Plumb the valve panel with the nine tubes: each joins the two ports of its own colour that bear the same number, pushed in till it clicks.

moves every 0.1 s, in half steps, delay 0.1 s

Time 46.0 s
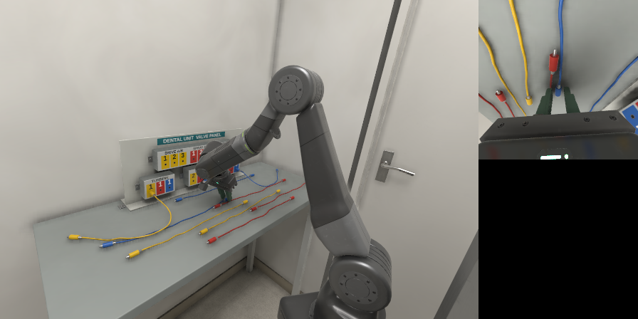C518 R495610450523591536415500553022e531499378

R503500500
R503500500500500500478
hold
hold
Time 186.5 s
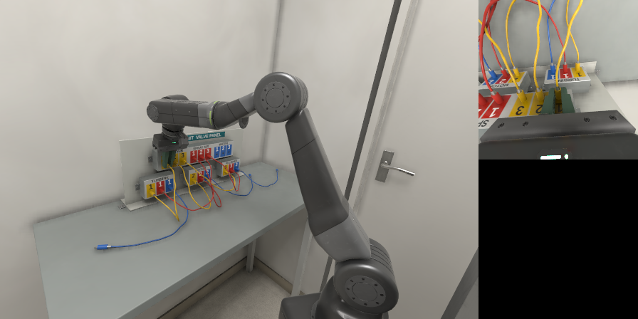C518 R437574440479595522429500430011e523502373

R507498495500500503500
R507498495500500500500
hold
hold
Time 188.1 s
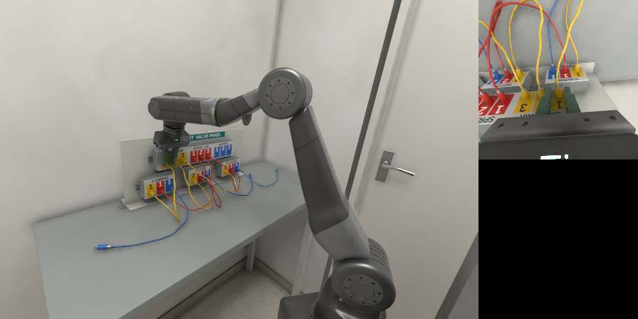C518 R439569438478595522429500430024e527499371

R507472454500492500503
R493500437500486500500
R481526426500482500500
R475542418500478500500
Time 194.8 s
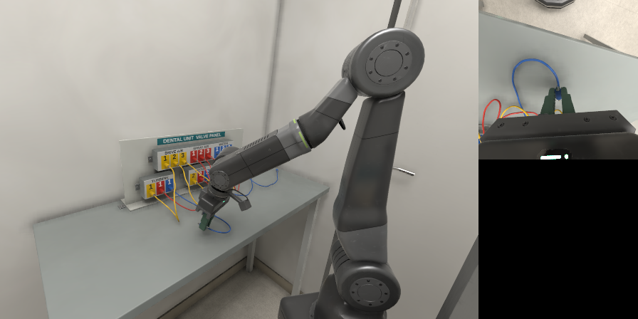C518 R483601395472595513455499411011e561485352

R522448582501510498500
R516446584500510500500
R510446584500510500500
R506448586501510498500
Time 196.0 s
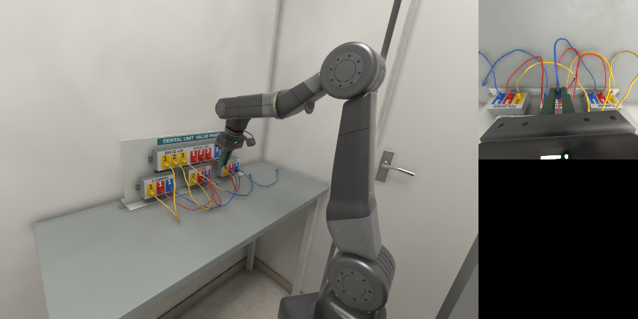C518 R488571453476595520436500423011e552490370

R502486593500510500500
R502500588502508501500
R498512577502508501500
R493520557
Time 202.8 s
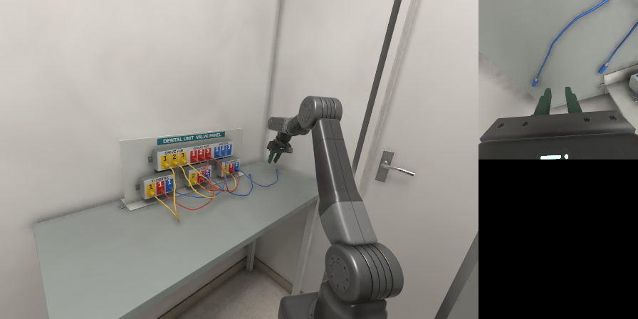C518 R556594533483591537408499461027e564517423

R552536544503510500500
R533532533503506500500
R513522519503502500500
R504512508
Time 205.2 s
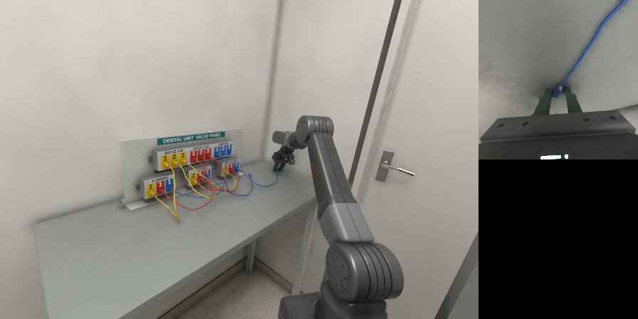C518 R563610546486591540406500466028e566529434

hold
hold
hold
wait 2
R501494496
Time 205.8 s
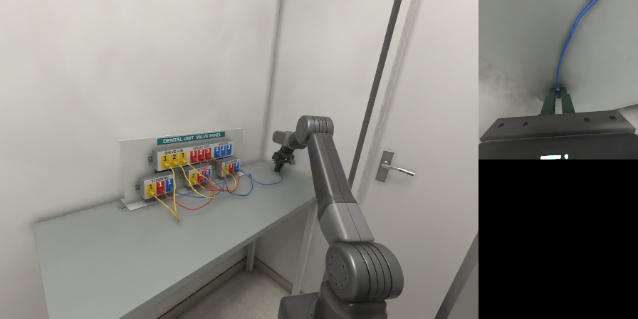C518 R563610546486591540406500466011e566529434

R499484492
R493466481
R482456469500496500500
R464450459500492500500
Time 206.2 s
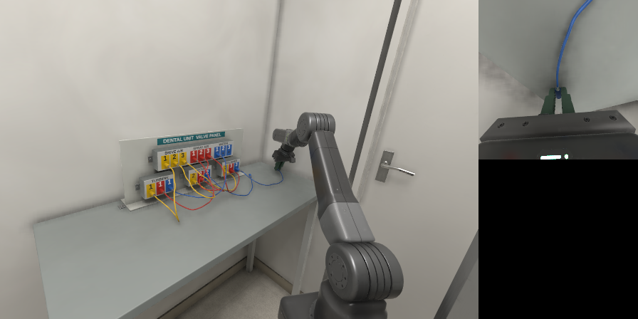C518 R562605542485591540406500465011e565524430

R446454449500488500500
R436456443500486500500
R431460442500486500500
R430462441499486502500
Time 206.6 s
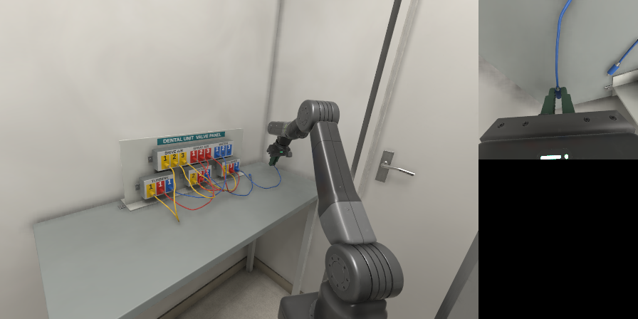C518 R548595531482590538410501456011e561514419

R430462441499486502500
R431462439500486500500
R431462439500486500500
R430462441500486500500
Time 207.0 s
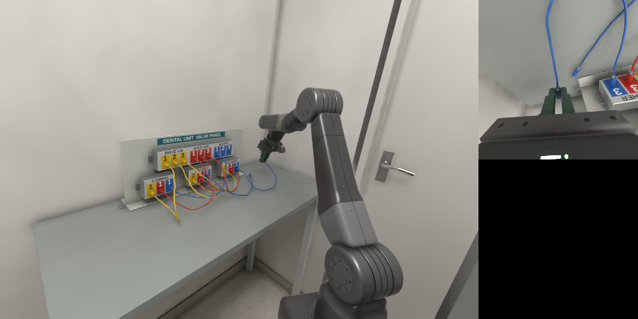C518 R533587518478590536415500447011e557506408

R430462441500486500500
R431462439499486502500
R433462440499486502500
R433462440500486500500
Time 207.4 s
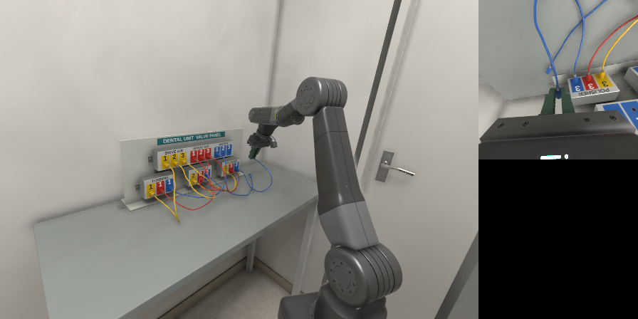C518 R518579505474590533421500438011e553500398

R431462442500486500500
R435466447500488500500
R442476457500490500500
R455490475499492502500
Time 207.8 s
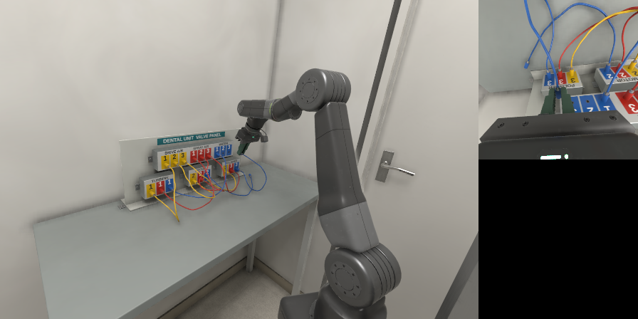C518 R503573494471591531427501431011e551497391

R468502494
R482508506500498500500
R492506506
R497500503
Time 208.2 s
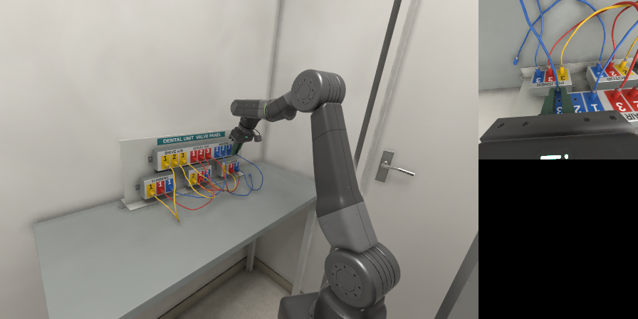C518 R498574494470591530429500430011e548498392

hold
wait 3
R504500498
hold
hold
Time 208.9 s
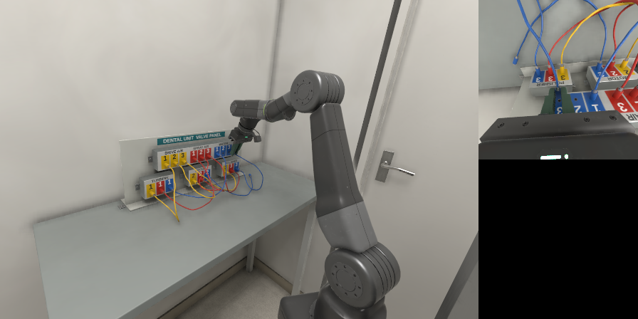C518 R498574494470591530429500430011e548498392

hold
R497498503
R492498506
R489498509
R489498509
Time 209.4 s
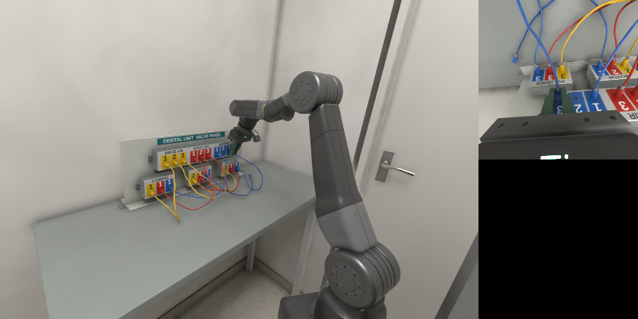C518 R496574496470591530429500430011e547499394

R488498514502500501500
R485498518505500504500
R478498523508500506500
R474498528509502508500
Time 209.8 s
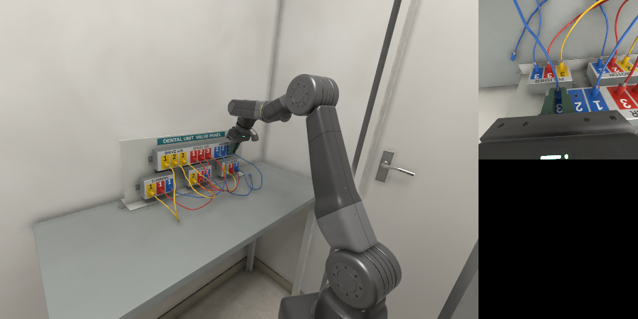C518 R495574497470591530429500429011e546501396

R477498525
R479498524
R488498514506500505500
R498498506503502503500
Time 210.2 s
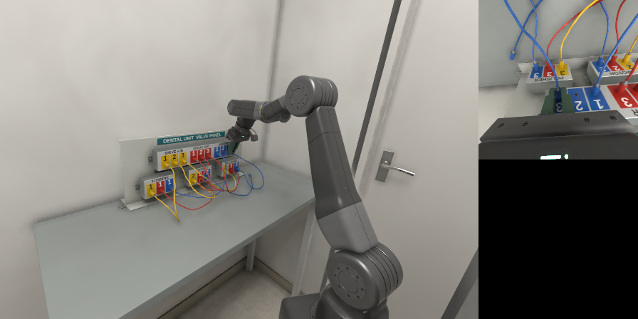C518 R495574497470591530429499429011e545501396

R503498500
R505498497503500500500
R507498495501500498500
R504498495
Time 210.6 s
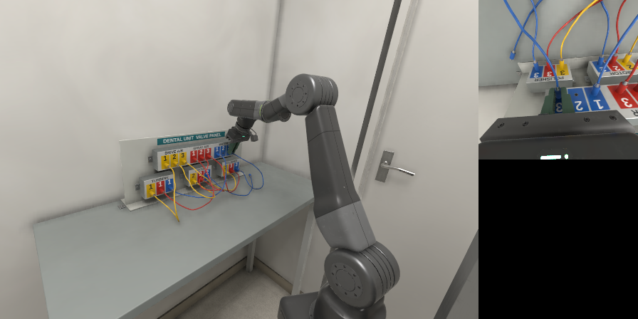C518 R495574497470590530429500429011e546500395

hold
hold
R505498497500500500513
hold
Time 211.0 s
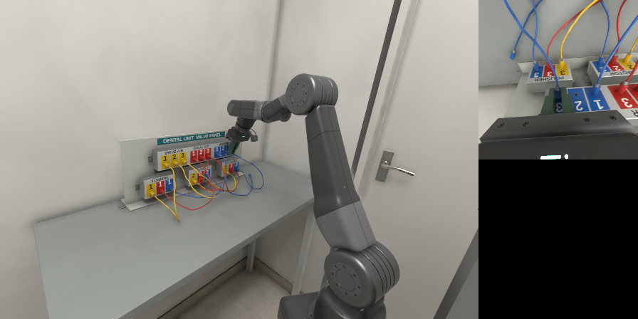C518 R495574497470590531429500429011e546500395

R507498495
hold
hold
hold
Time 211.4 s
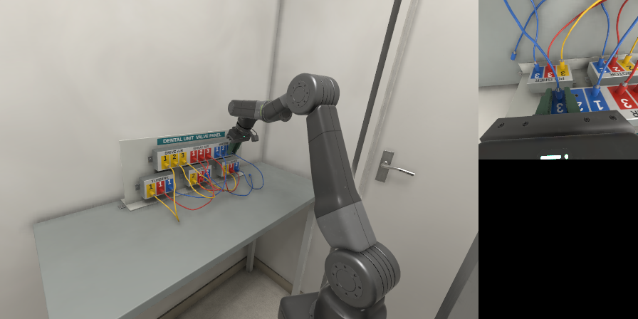C518 R496574497470590531429500430024e546500395

R501494498
R504488495
R508476491
R513460488
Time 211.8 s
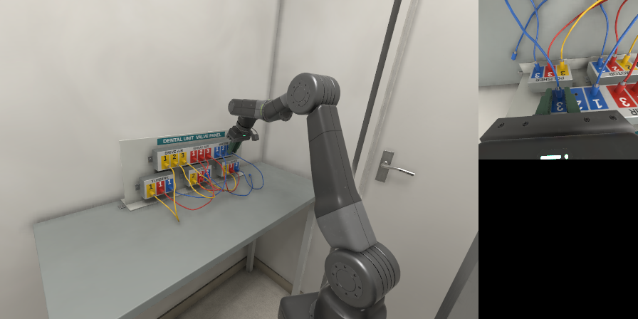C518 R496572496470590530429500430024e547499393

R520454488498502499500
R531462495498504499500
R541484511497508497503
R549514529495512496500
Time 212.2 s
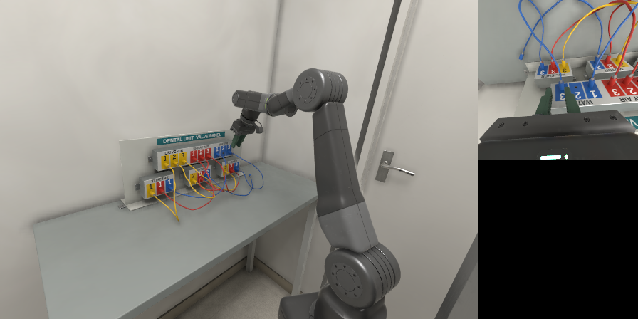C518 R502564496472591530427500432024e550498392

R550542540495514496500
R550560543495514496500
R547572540495514496500
R544576537495514496500
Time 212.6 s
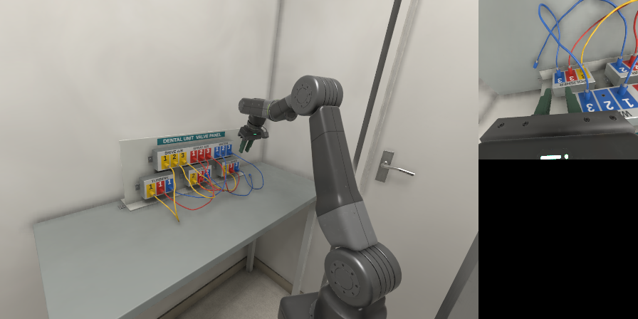C518 R513577505478593529420500440027e550502400

R543576536495512496500
R543578536495512496500
R538574535497512497500
R530568530497510497500
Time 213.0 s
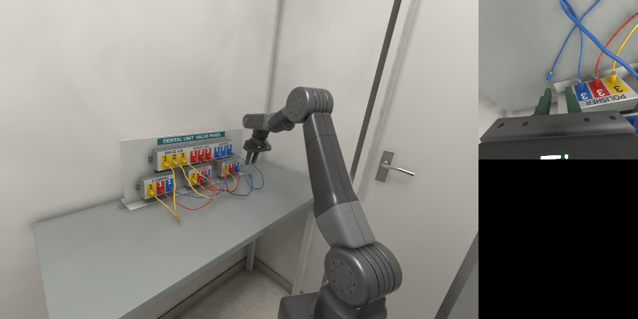C518 R522594513483595527415500448027e550509411

R519554521498506499500
R508534512
R502516504500502500500
R500506500
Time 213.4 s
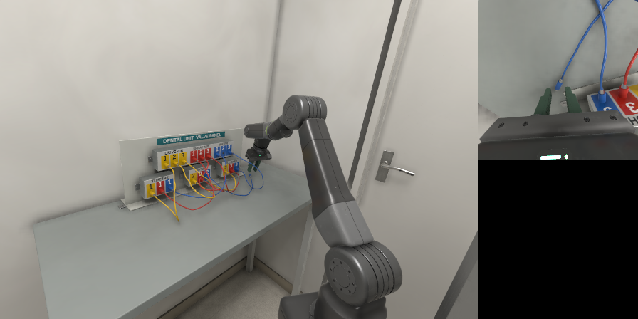C518 R524603517484595527413500451027e549514416

hold
hold
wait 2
R500508500
R497518503
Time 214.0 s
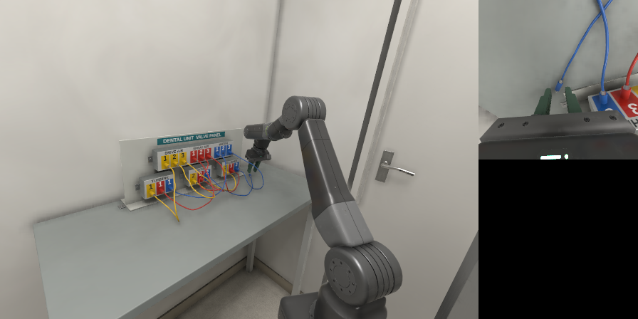C518 R524604517485595527413500451027e549514416

R496526505
R496526505
R497524503
R497516503
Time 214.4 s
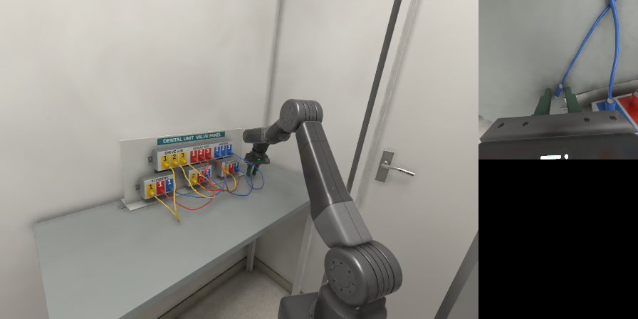C518 R523610518485595527413500451027e548517419

R499506502
hold
R501500498500500500473
hold
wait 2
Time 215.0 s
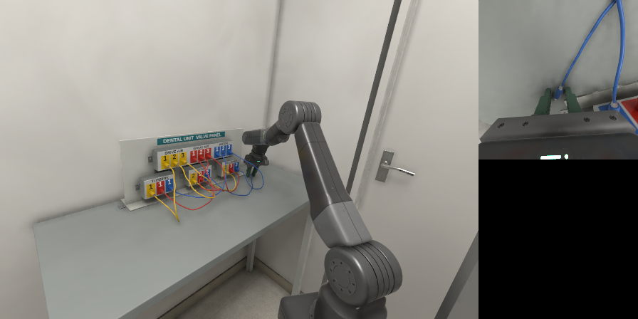C518 R523611519485595527413500451023e547518419

hold
hold
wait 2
R503492497
R506484492
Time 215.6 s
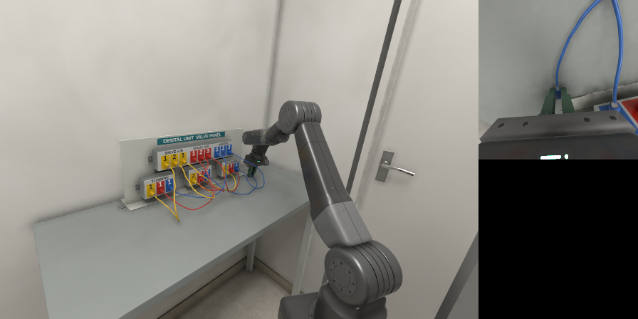C518 R523611519485595527413500451011e548517419

R519474477500498500500
R534468463
R551472446500496500500
R564484434500496500500
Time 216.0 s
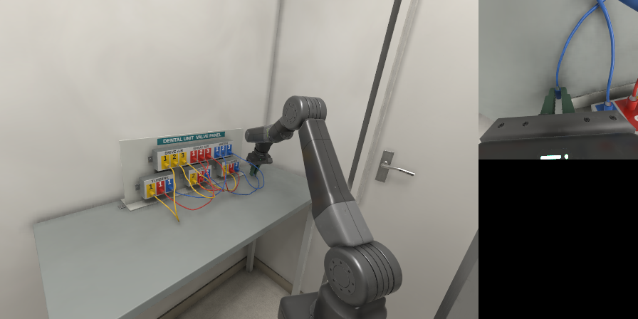C518 R528605513484595527414500450011e552510412

R569492425500496500500
R566496419500496500500
R558498413498494499500
R547500407498494499500
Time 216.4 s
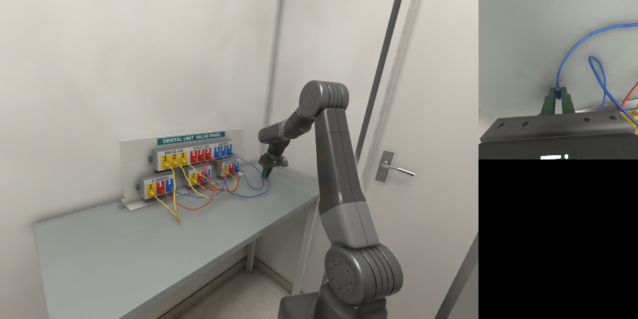C518 R542604496483595527415500447011e560499399

R536500402500496500500
R523498399500496500500
R508498397498494499500
R496498397498494499500
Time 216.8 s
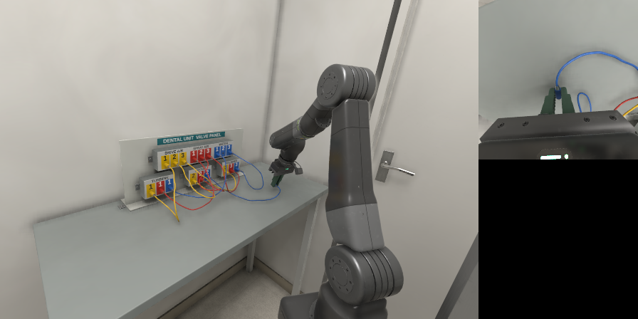C518 R549604475482595526417500444011e565491384

R481498398500496500500
R469498400500496500500
R454500409497494500500
R441498421497494500500
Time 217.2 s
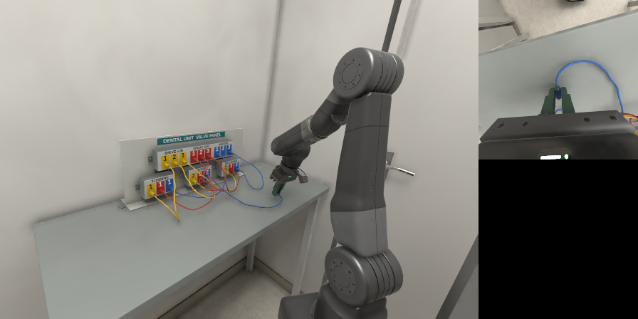C518 R544604453482595526420501441011e566487368

R429488438499494502500
R424476457500494500500
R426458482500494500500
R431440507499494502500
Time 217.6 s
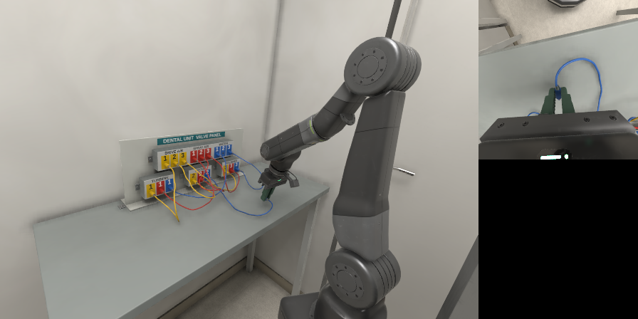C518 R528600441481595524422501437011e566486360

R439432532499496502500
R445432553500496500500
R450436565502496501500
R453440571502496501500
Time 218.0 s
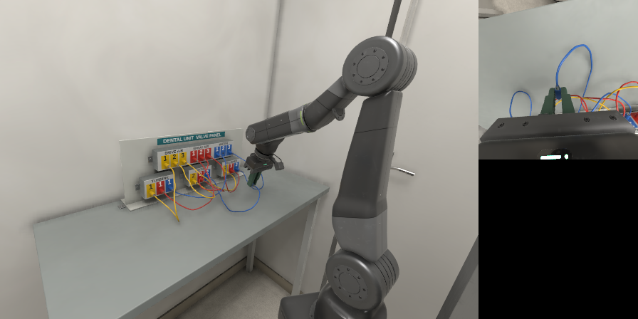C518 R515586449480595523424500434011e563487364

R455446575500496500500
R454452579500496500500
R453456581502496501500
R453462581502496501500
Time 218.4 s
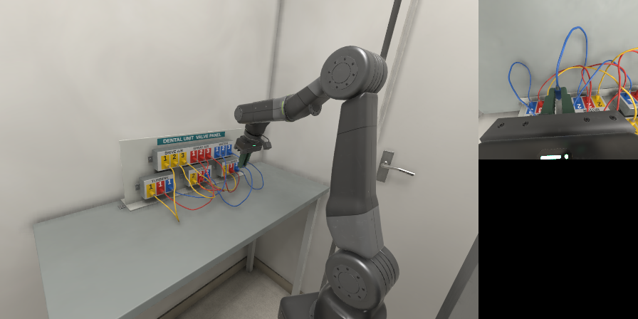C518 R505575466480595522427500432011e555490376

R455478578502496501500
R459494573502496501500
R465508557
R472516539500498500500
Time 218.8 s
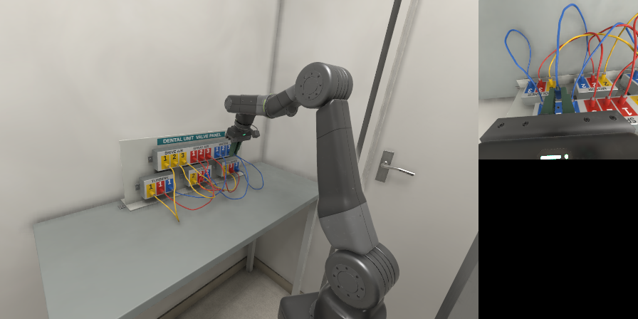C518 R495571483479595522429500430011e546498389

R482512521
R491508511
hold
hold
